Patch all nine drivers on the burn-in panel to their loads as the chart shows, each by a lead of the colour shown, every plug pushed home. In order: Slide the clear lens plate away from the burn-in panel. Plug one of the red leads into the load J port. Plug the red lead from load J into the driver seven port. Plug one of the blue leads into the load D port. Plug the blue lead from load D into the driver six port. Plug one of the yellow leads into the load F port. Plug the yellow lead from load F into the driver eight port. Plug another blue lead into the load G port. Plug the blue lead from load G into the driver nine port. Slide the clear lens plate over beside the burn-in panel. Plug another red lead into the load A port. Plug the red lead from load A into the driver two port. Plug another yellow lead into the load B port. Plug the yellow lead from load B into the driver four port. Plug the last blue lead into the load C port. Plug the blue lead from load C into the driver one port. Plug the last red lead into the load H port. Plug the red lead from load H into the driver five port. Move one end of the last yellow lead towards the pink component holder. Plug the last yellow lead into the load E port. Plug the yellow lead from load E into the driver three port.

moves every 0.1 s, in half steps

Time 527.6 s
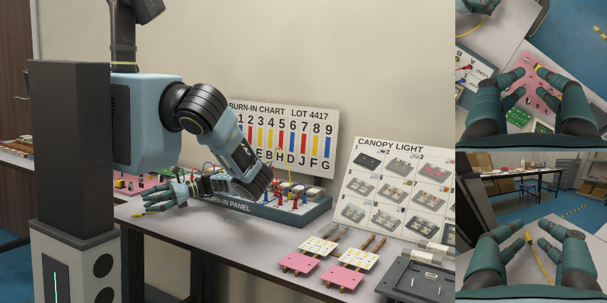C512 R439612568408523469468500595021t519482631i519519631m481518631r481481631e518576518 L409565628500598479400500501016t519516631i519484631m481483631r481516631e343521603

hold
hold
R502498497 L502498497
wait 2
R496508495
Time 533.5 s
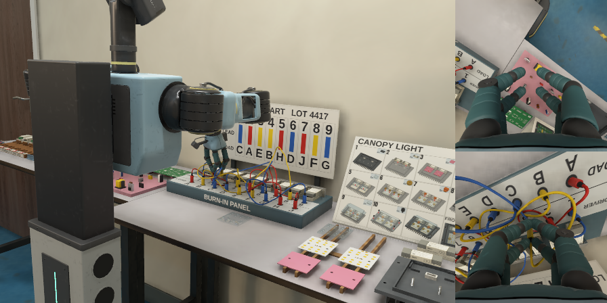C512 R494596622513598517444493582000t519496631i519506632m481507632r481491631e519530543 L409565628500598479400500501016t519516631i519484631m481483631r481516631e343521603

R523536512
R522526511
R520520510
R520512507
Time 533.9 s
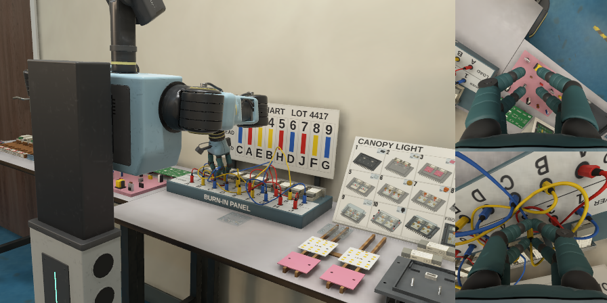C512 R497601624513598517444493582000t519496631i519506632m481507632r481491631e518533544 L409565628500598479400500501016t519516631i519484631m481483631r481516631e343521603

R523508506
R528502506
R528502506
R526500504
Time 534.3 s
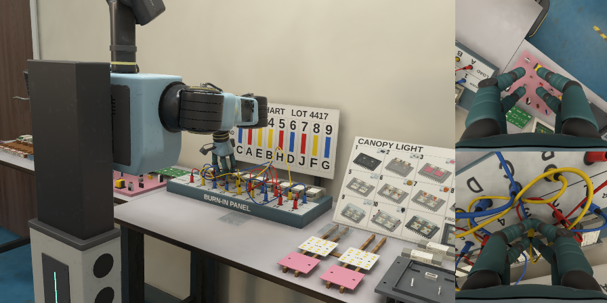C512 R501601625513598517444493582000t519496631i519506632m481507632r481491631e517534544 L409565628500598479400500501016t519516631i519484631m481483631r481516631e343521603

hold
R504498498
R489498495
R480498490
